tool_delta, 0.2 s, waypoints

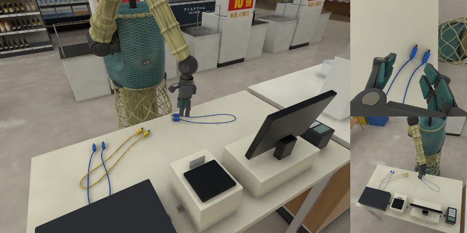R 27 567 855, -9 100 1, -11 -2 99, 65. Base. Camera 1444, -1 58 81, 100 3 0

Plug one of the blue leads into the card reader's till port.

R499502508500499509500 B500500500
